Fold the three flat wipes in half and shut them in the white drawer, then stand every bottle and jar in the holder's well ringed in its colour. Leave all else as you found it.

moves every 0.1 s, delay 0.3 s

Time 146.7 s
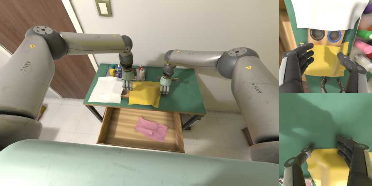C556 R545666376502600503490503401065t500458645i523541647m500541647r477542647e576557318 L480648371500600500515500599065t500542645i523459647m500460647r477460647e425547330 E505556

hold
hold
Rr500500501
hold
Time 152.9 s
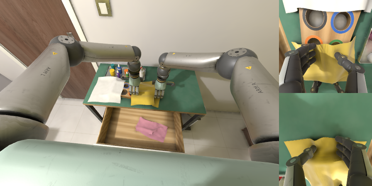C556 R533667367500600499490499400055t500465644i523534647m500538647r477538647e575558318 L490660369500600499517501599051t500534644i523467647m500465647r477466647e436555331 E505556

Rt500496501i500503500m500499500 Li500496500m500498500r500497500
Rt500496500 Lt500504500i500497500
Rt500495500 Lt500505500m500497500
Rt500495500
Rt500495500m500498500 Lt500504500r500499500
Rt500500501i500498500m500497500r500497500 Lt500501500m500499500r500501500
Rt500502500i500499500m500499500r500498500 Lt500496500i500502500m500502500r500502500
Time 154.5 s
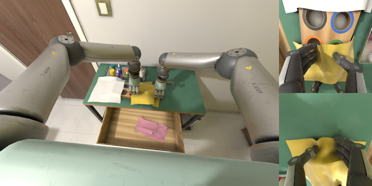C556 R533667367500600499490499400044t500471644i523530646m500533646r477535646e575558318 L490661369500600499517501599041t500528643i523470646m500470646r477471646e435555331 E505556

Rt500504500i500497500r500494500 Lt500496500i500504500m500504500r500503500
Rt500504500m500496500r500494500 Lt500496500i500504500m500504500r500504500
Rt500504500i500497500m500496500r500493500 Lt500496500i500503500m500504500
Ri500497500 Lt500496500i500503500m500504500r500504500
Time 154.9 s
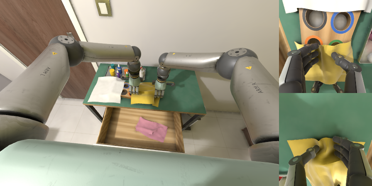C556 R533667367500600499490499400037t500475643i523528646m500530646r477532646e575558318 L490661369500600499517501599033t500525644i523474646m500473646r477474646e435555331 E505556

Rt500503499i500497500m500497500r500492499 Lt500496500i500503500m500504500r500504500
Rt500503499i500497500m500497500r500492499 Li500503500
Rt500503500r500492499 Lt500499500
Rt500503500i500498500m500498500r500492499
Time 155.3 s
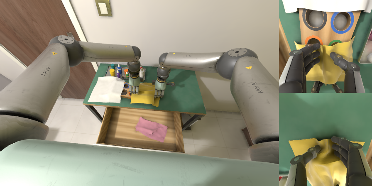C556 R533667367500600499490499400029t500478643i523524646m500525646r477531647e575558318 L490661369500600499517501599025t500520644i523478646m500478646r477479646e435555331 E505556

Rt500503500m500498500 Lt500501500
Ri500498500m500498500r500492499
Rt500501500r500493499
Rt500502500i500498500m500498500r500493499 Lt500501501
Rt500503500i500498500m500498500r500493499 Lt500501501m500500501r500499501
Rm500498500 Lt500500501i500501500m500501500r500501500
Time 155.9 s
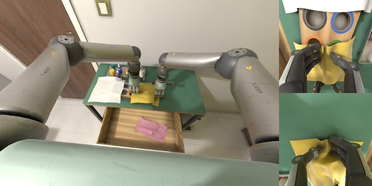C556 R533667367500600499490499400022t500481643i523520646m500522646r477526647e575558318 L490661369500600499517501599024t500520644i523480646m500479646r477480646e435555331 E505556

Rt500503499i500498500m500498500r500493499 Li500500501m500500501r500500501
Rt500503499m500498500r500493499 Lt500496499i500502500m500502499r500502499
Rt500503499i500498500m500498500r500493499 Lt500494498i500504499m500504499r500504499
Lt500493498
Rm500498500
Rt500503500i500499500r500494499 Lm500503500r500502500
Rr500494499 Li500502500m500503500r500502500
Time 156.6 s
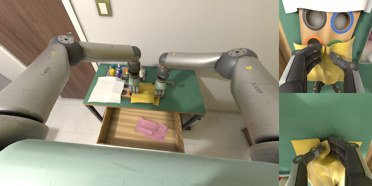C556 R534667367500600499490499400018t500484643i523518646m500519646r477524646e575558318 L490661369500600499517501599020t500518644i523481646m500480646r477483646e435555331 E505556

Ri500499500r500493499 Lt500497500
Ri500498500m500498500 Li500502500r500502500
Rt500503499r500493499 Li500502500m500503500
Lt500497500i500502500r500502500
Ri500499500r500493499 Lt500497499i500502500m500503499
Ri500499500m500499500 Li500502500r500502500
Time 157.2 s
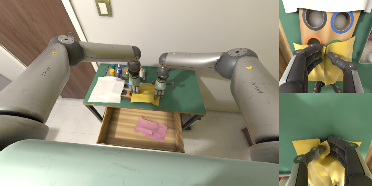C556 R534667367500600499490499400014t500485643i523516646m500517646r477522646e575558318 L490660369500600499517501599013t500514643i523485645m500483646r477485646e435555331 E505556

Rt500503500 Lt500497500i500502500m500503500r500502500
Ri500499500 Lt500498500i500502500m500502500
Rm500499500 Lt500498500r500502500
Ri500498500m500498500r500493499 Lt500498500i500502500m500502500
Rt500503500 Li500502500r500502500
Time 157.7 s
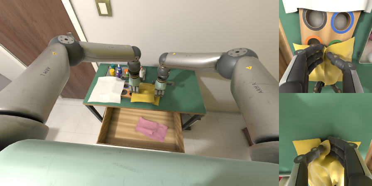C556 R534667367500600499490499400011t500487643i523514646m500516646r477521647e575558318 L490661369500600499517501599007t500511642i523487645m500486645r477488646e435555331 E505556

Rt500503499 Lt500498500m500502500
Rm500498499r500492498 Lt500497500i500502500m500502500r500502500
Rt500503499i500498499 Lt500497499i500502500m500503500
Li500502500r500502500
Ri500499500m500499500 Li500502499m500503499r500502499
Lt500497499m500503499r500502499
Li500502500
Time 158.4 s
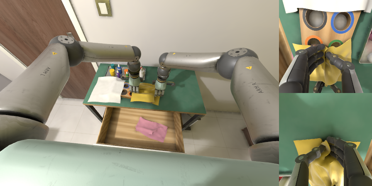C556 R534667367500600499490499400006t500490643i523512645m500513645r477519647e575558318 L490660369500600499517501599003t500509643i523490646m500488646r477490646e435555331 E505556

Ri500499500r500493499
R499501500
hold
Rt500502500m500499500 L499501500t500497499r500502500
Lm500503499
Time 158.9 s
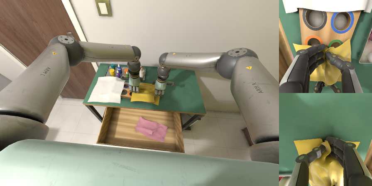C556 R534667367500600499490499400004t500491643i523511645m500512645r477517647e575558318 L490660369500600499517501599002t500508643i523492646m500488646r477491645e435555331 E505556

hold
Ri500499500m500499500r500493498
R499499500t500502499 L499499499
R499497499e497495500 L499498499
R499493499i500499500m500499500e498495501 L500496500t500497499m500504499
R499490499r500496499e500496500 L500493499t500497499
R499489498e500494500 L500491498501500500500i500501499
R498487498t500502500m500499500e499492500 L500491499501499500500t500497499
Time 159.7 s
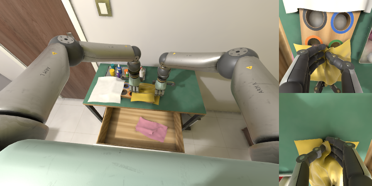C556 R534666366500600499490499400002t500492642i523510645m500511645r477514646e575556318 L490661368500600499517501599002t500508643i523492646m500489646r477492646e435555330 E505556

R498486498r500497500e500494500 L500491499i500501500
R499486498i500499500 L500491499
R500486498m500498500 L500491499
R500486498t500502500i500498500r500498500 L500491498r500501500
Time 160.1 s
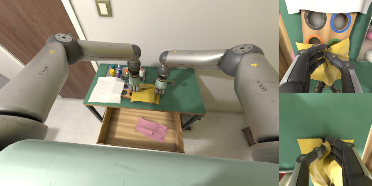C556 R534663366500600500490500400001t500492642i523509645m500511646r477512646e576554318 L490658369500600500516500599001t500508643i523493645m500489646r477493646e434553331 E505556

R500485498 L500488498501499500500t500497499
R500484497t500503499m500497499 L499487498
R500481497i500499500m500496499r500499500 L499485498500499500500i500501500
R500480497t500503499i500499500 L499483498
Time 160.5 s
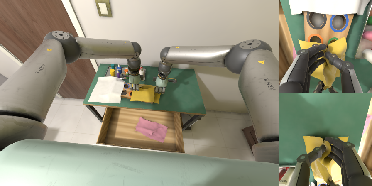C556 R534657366500600500490500400001t500493643i523508645m500511646r477509646e578551317 L490654368500600500516500599001t500507643i523493645m500489646r477493646e434551330 E505556

R501478496r500499500 L499481498500499500500m500505499
R501477496500499500500i500499500 L500480497500498500500r500502500
R501476496t500504499 L500479496e501484499
R500476496i500499500r500499500 L499478497500499500500t500496499e500478498
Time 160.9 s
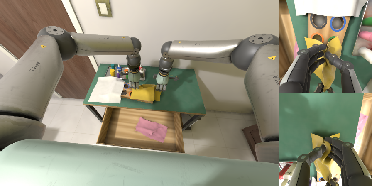C556 R534648365500600500490500400000t500493643i523507645m500511646r477508646e581545316 L490647368500600500514500599001t500507643i523494645m500488646r477493646e431546330 E505556

R500477496m500495499 L498479497500498500500r500501499e500482498
R500478496i500499500 L498480496i500501500r500501499
R500479496t500504498r500499499 L499482497499499500500m500506498
R500481497i500499500m500494498e499486498 L499484497499499500500t500496498e501489498
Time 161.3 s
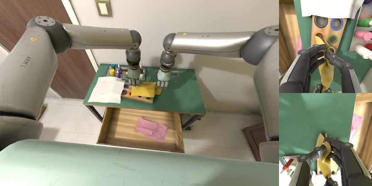C556 R534639364500600500491500400000t500494643i523506645m500512647r477507646e583540315 L490639367500600500512500599001t500507643i523494645m500489647r477494646e431540330 E505556

R500485497r500499500e497484498 L499486497500499500500r500501500e502487498
R500488497e496486498 L499489498e502487498
R500492498 L500493498
hold
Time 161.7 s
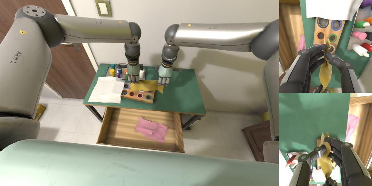C556 R534630363500600500491500400000t500494644i523505645m500511647r477506645e584534314 L489631367500600500510500600001t500507643i523494645m500489647r477494645e430534329 E505556

Ri500499500
hold
Rt500505498
hold
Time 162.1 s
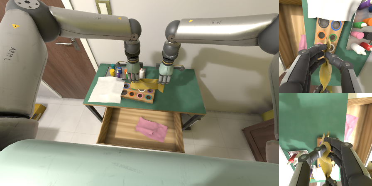C556 R534627362500600500491500400000t500494644i523505645m500511647r477506645e583530314 L489628366500600500509500600001t500507643i523495645m500489647r477494646e430531328 E505556

L499499498
R500499498r500499500 L499499498
hold
hold
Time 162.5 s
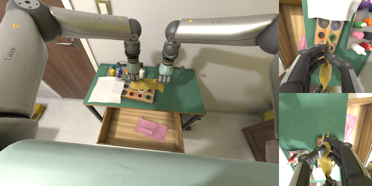C556 R534627362500600500491500400000t500494644i523504645m500511647r477506645e583530313 L489628366500600500509500600001t500507643i523495645m500489647r477494646e430531328 E505556

hold
hold
hold
hold
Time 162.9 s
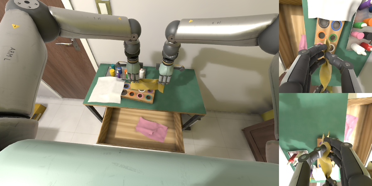C556 R534627362500600500491500400000t500494644i523504645m500511647r477505645e584530313 L489628366500600500509500600001t500507643i523495645m500489647r477494646e430531328 E505556

hold
hold
hold
hold
hold
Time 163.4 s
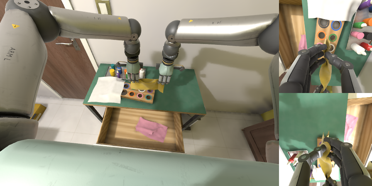C556 R534627362500600500491500400000t500494644i523504645m500511647r477505645e584530313 L489628366500600500509500600001t500507643i523495645m500489647r477494646e430531328 E505556

B500505500
B499517500
B497533500
B496546500
B496554500
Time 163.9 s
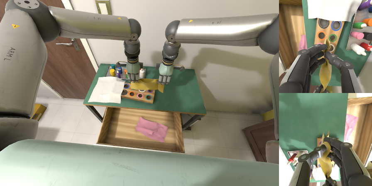C556 R534627362500600500491500400000t500494644i523504645m500511647r477505645e583530313 L489628366500600500509500600001t500507643i523495645m500489647r477494646e429531328 E505556

B496558500
B496556500
R504500499 B496549500
L504499498 B497538500
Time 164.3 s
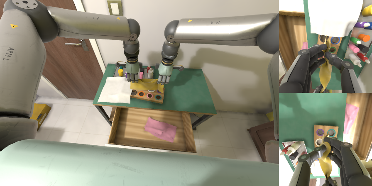C556 R534627362500600500491500400000t500494644i523504645m500511647r477505645e584530314 L489628366500600500509500600001t500507643i523495645m500489647r477494646e430531328 E505556

B498524500
B499510500
hold
hold
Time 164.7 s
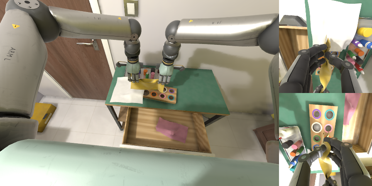C556 R535627362501600500491500400000t500494644i523504645m500511647r477505645e587530313 L490628366500600500509500600001t500507643i523495645m500489647r477494646e433531328 E505556

B500501500
R498499495 L498500495
R500499488 L500500489
R506500482 L506500483
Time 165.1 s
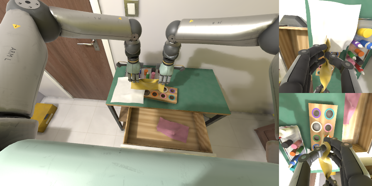C556 R534627362500600500491500400000t500494644i523504645m500511647r477505645e582530313 L489628366500600500510500600001t500507643i523495645m500489647r477494646e428531328 E505556

R513501478 L512501478
R515502476 L515502475
R515502474 L515502474
R514502472 L514502473
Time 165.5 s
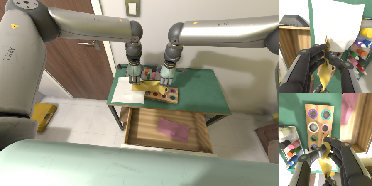C556 R537628357500600500491500400000t500494644i523504645m500511647r477505645e588530312 L492629361500600500509500600001t500507643i523495645m500489647r477494646e430531328 E505556

R513502471 L513502471
R512502470 L513502470e510497500
R512502469 L512502469e512491499
R512503468499500501500 L511502469e512493499
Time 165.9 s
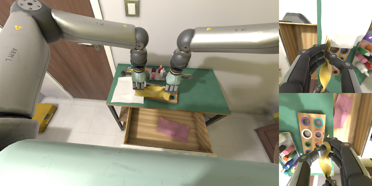C556 R543629346500600500491500400000t500494644i523504645m500511647r477505645e597530307 L498630350500600500509500600001t500507643i523495645m500489647r477494646e431532329 E505556

R510504469 L509504469499500500500e510499500
R506504470 L506505470e507504501
R502503472 L502504472
R499505471 L499506471
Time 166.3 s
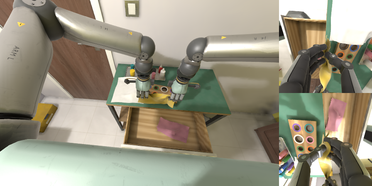C556 R548630333499600500491500400000t500494644i523504645m500511647r477505645e607531302 L503632337500600500510500600001t500507643i523495645m500489647r477494646e435529329 E505556

R497508471e503504498 L498508471
R497512470499500500500e503505499 L497511470499500500500
R496515468 L496514469498499500500
R496518468498500500500 L496518468
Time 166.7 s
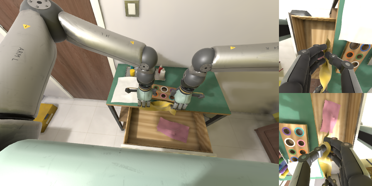C556 R549634319499600500491500400000t500494644i523504645m500511647r477505645e612533298 L504635323500600500510500600001t500507643i523495645m500489647r477494646e437532329 E505556

R496520469498500500500 L496520468498500500500
R496522469498500500500 L496522469
R496522470498500500500 L496523471498500500500
R497521473 L496523474498500501500e509517502
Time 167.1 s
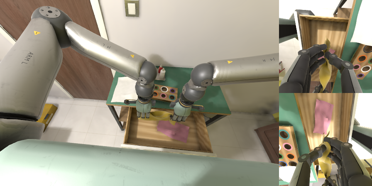C556 R548640308499600498491498400000t500494644i523504645m500511647r477505645e613537298 L503641312500600498509502600001t500507643i523495645m500489647r477494646e438536330 E505556

R497520478499500500500 L497521478498500500500e508520500
R498520481498500500500 L497520481e504525500
R498520484 L497519485499500500500
R497520487499500500500 L498520487499500500500
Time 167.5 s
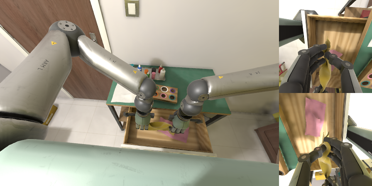C556 R546651295499600496491495400000t500494644i523504645m500511647r477505645e611547301 L502653299499600495509505599000t500507643i523495645m500489647r477494646e443547331 E505556

R498520487499500500500e498516502 L498521487498500500500
R499521487499500501500e496515500 L498521488
R498521489499500501500e497515500 L498521489499500500500
R498520490499500500500e498521498 L498520489
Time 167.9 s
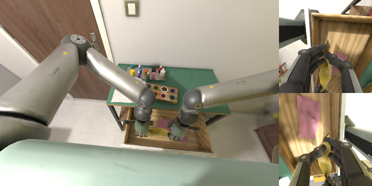C556 R546660289499600493491493401000t500494644i523504645m500511647r477505645e610553302 L501661294499600494509507599000t500507643i523495645m500489647r477494646e445554331 E505556

R498519490499500500500e502525494 L498519490499500500500
R498518491499500500500e504524493 L498518491498500500500
R499515493499500500500 L499516493
R499513493 L499514494
